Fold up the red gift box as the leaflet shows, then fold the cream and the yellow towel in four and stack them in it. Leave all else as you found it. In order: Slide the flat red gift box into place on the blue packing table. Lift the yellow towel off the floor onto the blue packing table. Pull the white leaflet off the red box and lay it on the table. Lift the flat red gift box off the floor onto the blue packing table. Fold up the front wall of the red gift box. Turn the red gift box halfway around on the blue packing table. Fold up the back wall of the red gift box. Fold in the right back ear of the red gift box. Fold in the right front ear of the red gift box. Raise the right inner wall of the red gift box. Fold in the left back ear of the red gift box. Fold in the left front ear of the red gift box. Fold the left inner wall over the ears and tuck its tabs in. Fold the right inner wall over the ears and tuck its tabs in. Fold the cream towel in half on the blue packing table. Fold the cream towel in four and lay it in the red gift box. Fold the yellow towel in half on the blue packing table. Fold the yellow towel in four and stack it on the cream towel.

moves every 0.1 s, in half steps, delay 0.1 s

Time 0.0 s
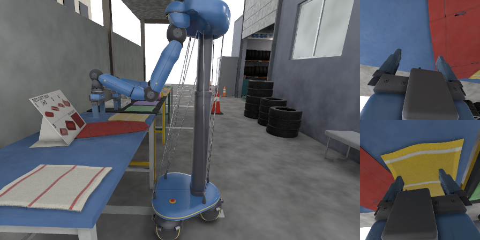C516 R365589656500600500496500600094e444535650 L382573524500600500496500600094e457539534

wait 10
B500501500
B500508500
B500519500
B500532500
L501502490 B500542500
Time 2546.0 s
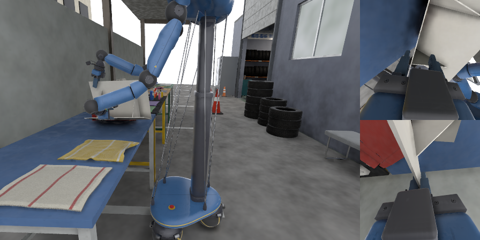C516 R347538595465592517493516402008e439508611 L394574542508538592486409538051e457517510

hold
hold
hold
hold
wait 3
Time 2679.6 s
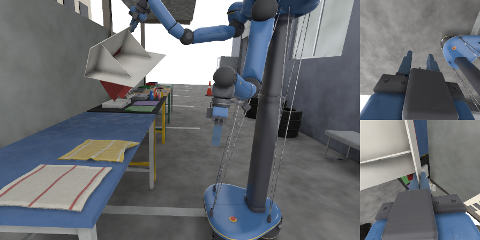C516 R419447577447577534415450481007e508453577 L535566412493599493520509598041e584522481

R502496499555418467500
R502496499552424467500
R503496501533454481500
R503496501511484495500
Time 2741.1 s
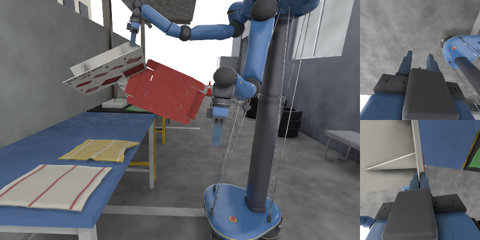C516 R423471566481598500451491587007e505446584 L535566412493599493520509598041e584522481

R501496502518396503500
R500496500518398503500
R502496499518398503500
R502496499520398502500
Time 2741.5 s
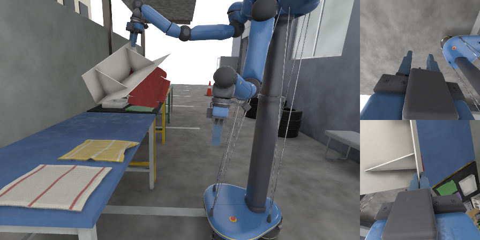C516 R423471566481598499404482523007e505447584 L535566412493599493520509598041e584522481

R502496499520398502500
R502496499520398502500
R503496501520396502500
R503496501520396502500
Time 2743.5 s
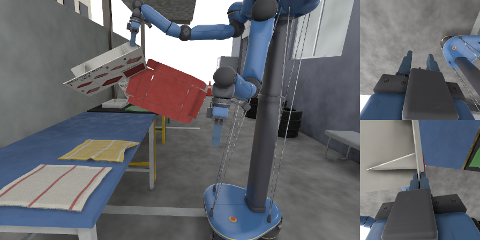C516 R423471566481598499452491587007e505446584 L535566412493599493520509598041e584522481

R503496501520394502500
R501496502520398502500
R502496499518398503500
R502496499518398503500
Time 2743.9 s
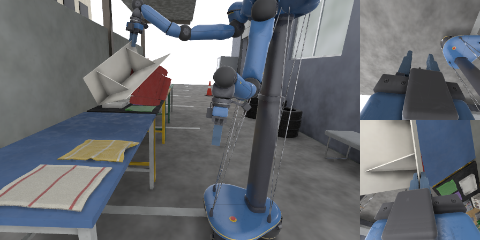C516 R423471566481598499404482522007e505446584 L535566412493599493520509598041e584522481

R501496502518398503500
R503496501520396502500
R502498499519404500500
R502498499512442500500
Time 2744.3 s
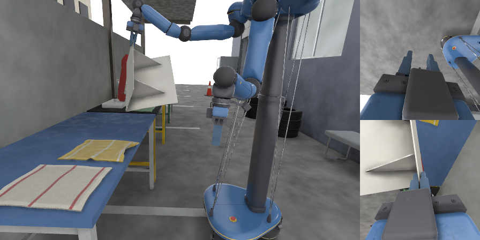C516 R423471566481598499413483453007e505447584 L535566412493599493520509598041e584522481

R502496499503482501500
hold
R503496501500500500500
R504496502502498499500
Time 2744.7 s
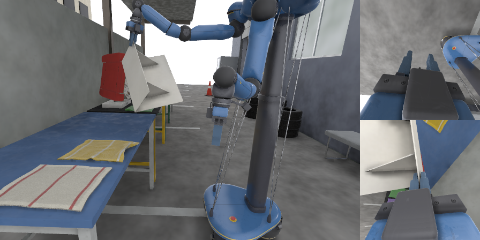C516 R423471566481598499422484439007e505447584 L535566412493599493520509598041e584522481

hold
hold
hold
hold
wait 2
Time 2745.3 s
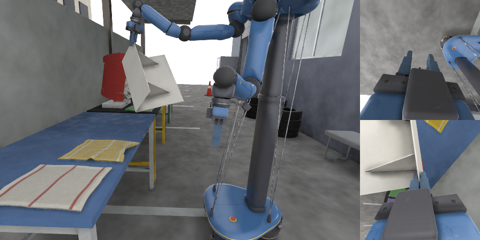C516 R423471566481598499423485438007e505447584 L535566412493599493520509598041e584522481

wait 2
R502496499493544500500
R502496499484590501500
R502496499481606500500
R503498501482604497500
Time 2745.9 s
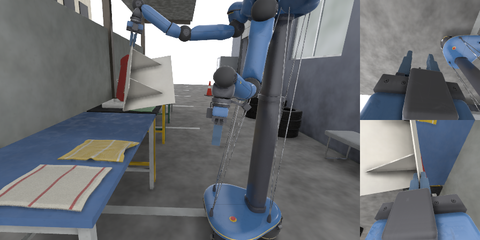C516 R423471566481598499402481489007e505447584 L535566412493599493520509598041e584522481

R503498501480604498500
R503496501480604498500
R501496502480604498500
R501496502478604499500
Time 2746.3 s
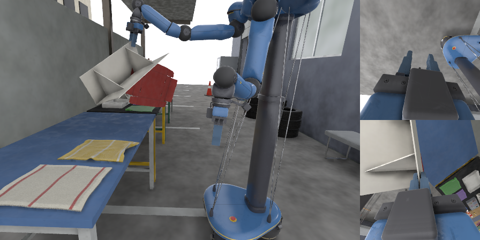C516 R423471566481598500426486566007e505446584 L535566412493599493520509598041e584522481

R503496501478604499500
R503496501481590500500
R503496501496514500500
R502496499510434501500
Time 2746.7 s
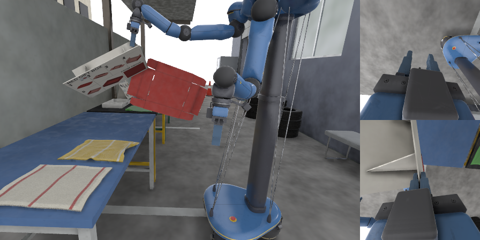C516 R423471566481598500469494595007e505447584 L535566412493599493520509598041e584522481

R502496499517398501500
R503496501519394500500
R503496501520396502500
R502496499519398504500
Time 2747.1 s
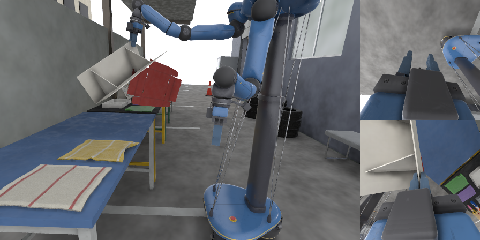C516 R423471566482598499411484542007e505446584 L535566412493599493520509598041e584522481

R502496499518396503500
R503496501520398502500
R503496501520398502500
R502498499520396502500
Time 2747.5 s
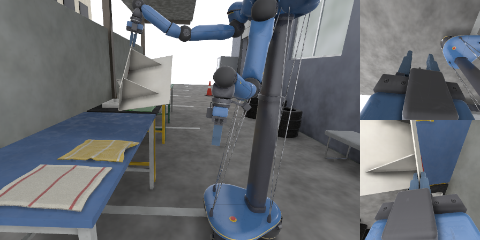C516 R424471566481598499409482462007e505447584 L535566412493599493520509598041e584522481

R502498499520396502500
R501496502517412501500
R503496501502488499500
R503496501487568499500
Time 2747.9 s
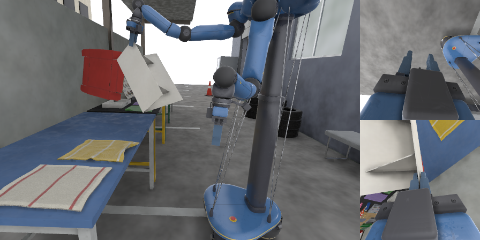C516 R423471566481598499440487421007e505447584 L535566412493599493520509598041e584522481

R503496501483602499500
R501496502483604499500
R502496499483602499500
R502496499480602498500
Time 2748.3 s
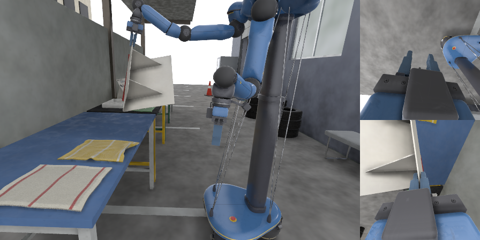C516 R423471566481598500402481489007e505446584 L535566412493599493520509598041e584522481

R502496499478604499500
R503496501480604498500
R503498501480604498500
R503496501480606498500
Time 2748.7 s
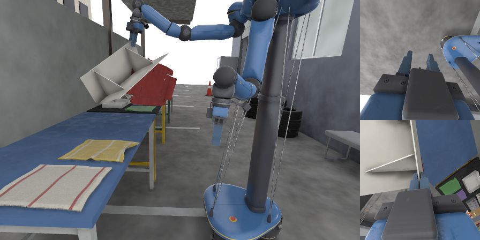C516 R423471566481598500426486566007e505447584 L535566412493599493520509598041e584522481

R503496501478606499500
R503496501480590498500
R503496501494514499500
R503496501510432501500
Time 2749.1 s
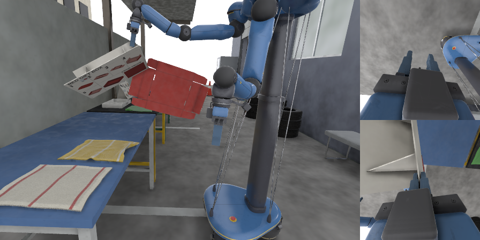C516 R423471566482598500469494595008e505446584 L535566412493599493520509598041e584522481

R502496499518396503500
R503496501520394502500
R503496501520396502500
R502496499520398502500
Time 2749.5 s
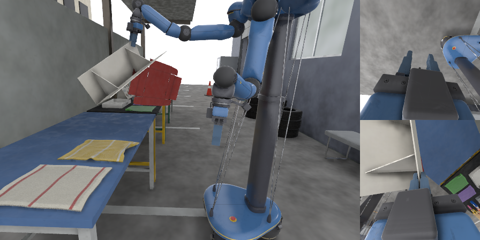C516 R424471566481598499411483542007e505447584 L535566412493599493520509598041e584522481

R502498499520396502500
R502496499520396502500
R501496502520396502500
R501496502520394502500
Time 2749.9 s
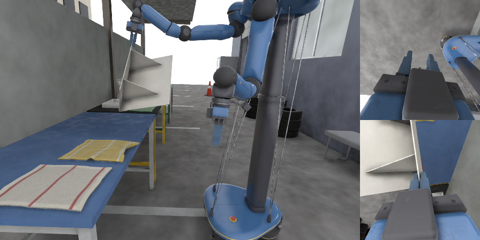C516 R423471566481598499409482462007e505447584 L535566412493599493520509598041e584522481

R503498501520394502500
R502496499517410501500
R502496499503486501500
R503496501488568500500
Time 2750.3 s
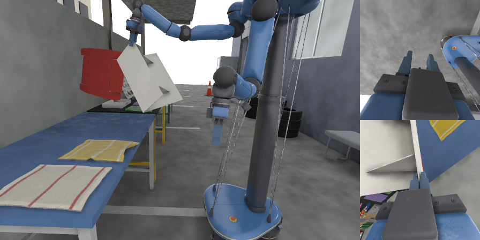C516 R423471566481598499441488420007e505447584 L535566412493599493520509598041e584522481

R503496501481602500500
R503496501481606500500
R503498501482604497500
R503496501479602497500
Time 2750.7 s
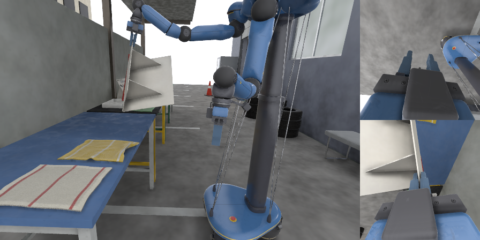C516 R423471566480598500404481480007e505448584 L535566412493599493520509598041e584522481

R501494502480604498500
R503496501481604500500
R502498499480604498500
R502498499477606498500
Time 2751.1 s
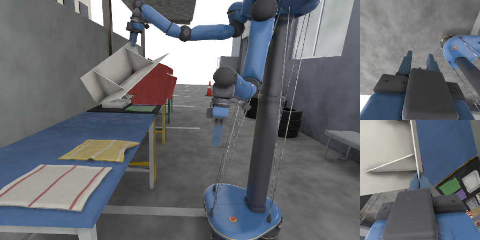C516 R423471566481598500426486566007e505447584 L535566412493599493520509598041e584522481

R503496501478606499500
R503494501481590500500
R503496501496514500500
R503496501512432500500
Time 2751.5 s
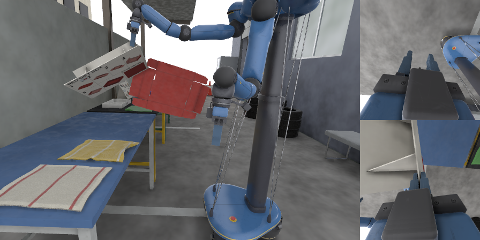C516 R423471566481598500475495597007e505447584 L535566412493599493520509598041e584522481

R502498499519396500500
R502496499519392500500
R503496501520396502500
R503496501518398503500
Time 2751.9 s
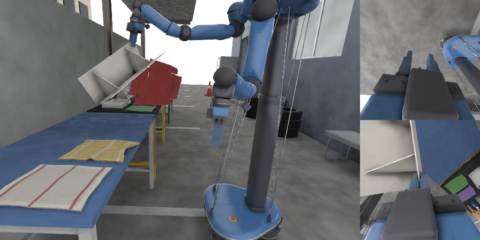C516 R423471566481598499411483542007e505446584 L535566412493599493520509598041e584522481

R502496499520396502500
R501496502520396502500
R503496501520396502500
R502496499518402503500
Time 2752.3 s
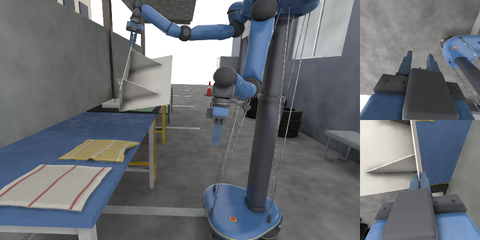C516 R423471566481598499409482462007e505447584 L535566412493599493520509598041e584522481

R502496499513440501500
R503498501504482500500
hold
R503496501500500500500
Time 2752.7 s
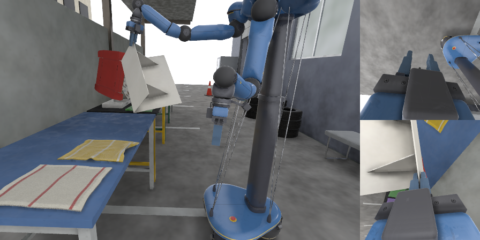C516 R423471566481598499423484439007e505447584 L535566412493599493520509598041e584522481

hold
hold
hold
R500498500503498501500
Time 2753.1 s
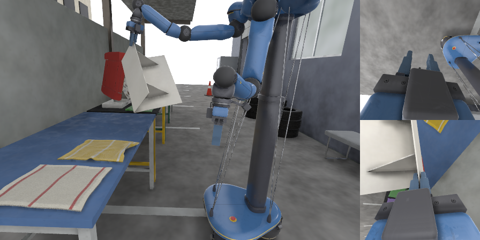C516 R424471566481598499423484438007e505447584 L535566412493599493520509598041e584522481

hold
R503496501
hold
hold
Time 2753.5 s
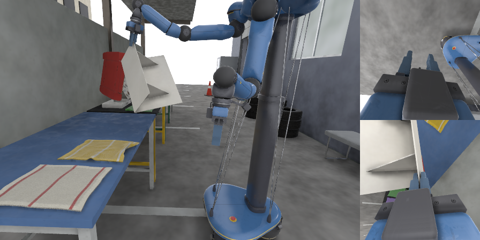C516 R423471566481598500424485437007e505447584 L535566412493599493520509598041e584522481

hold
hold
hold
hold
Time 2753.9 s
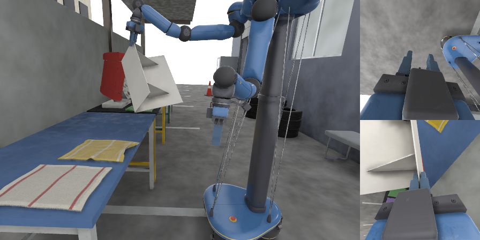C516 R423471566481598500423485437007e505447584 L535566412493599493520509598041e584522481

hold
hold
hold
hold
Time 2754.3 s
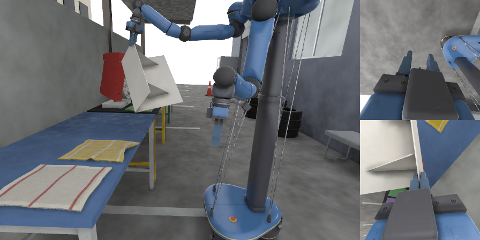C516 R423471566481598500423485437007e505447584 L535566412493599493520509598041e584522481

hold
hold
hold
hold
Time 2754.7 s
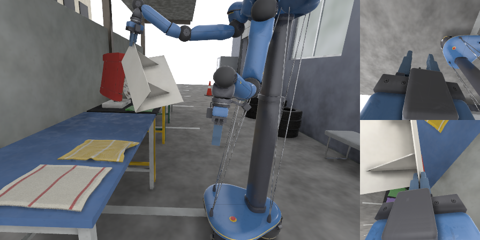C516 R423471566481598500423485438007e505447584 L535566412493599493520509598041e584522481

hold
hold
hold
hold
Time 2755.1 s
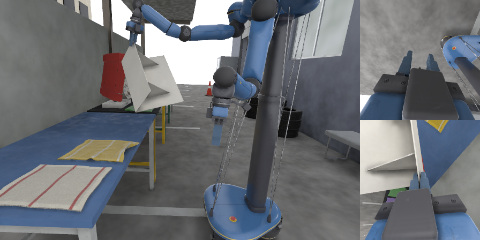C516 R423471566481598500423485437007e505447584 L535566412493599493520509598041e584522481

hold
hold
hold
hold
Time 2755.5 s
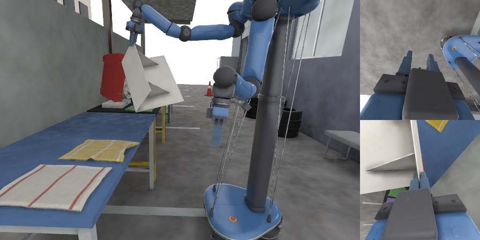C516 R423471566481598500423485438007e505447584 L535566412493599493520509598041e584522481

hold
hold
hold
hold
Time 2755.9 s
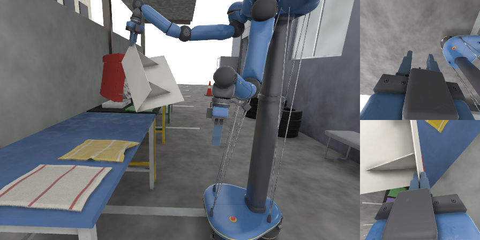C516 R423471566481598500423485437007e505447584 L535566412493599493520509598041e584522481

hold
hold
hold
hold
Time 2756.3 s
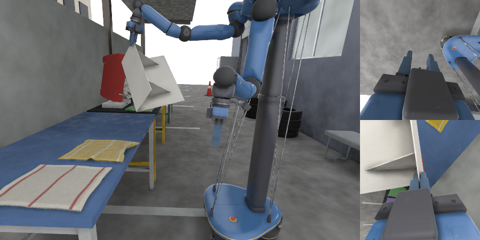C516 R423471566481598500423485437007e505447584 L535566412493599493520509598041e584522481

hold
hold
hold
hold
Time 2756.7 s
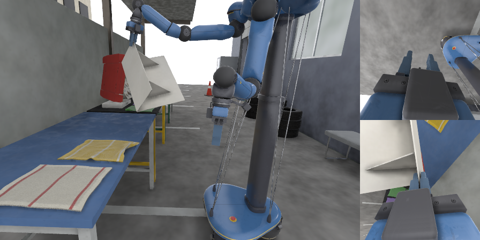C516 R423471566481598500423485437007e505447584 L535566412493599493520509598041e584522481

hold
R502496499490546499500
R502496499483592499500
R503496501480608498500
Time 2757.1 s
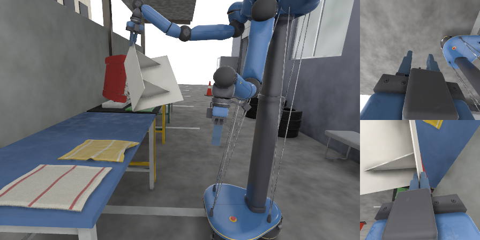C516 R423471566481598499407482469007e505447584 L535566412493599493520509598041e584522481

R503496501480606498500
R503496501480602498500
R503496501478602499500
R503496501478604499500
